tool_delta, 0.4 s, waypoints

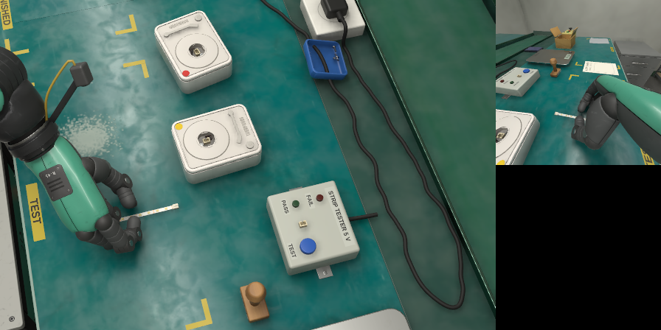R -136 888 381, 48 86 15, 20 6 -98, 2, tips 24 42 133, 27 75 135, 9 54 93. Camera 1656, 2 89 46, 100 -3 0

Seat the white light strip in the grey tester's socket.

R495500509t500500500i500500500m500500500
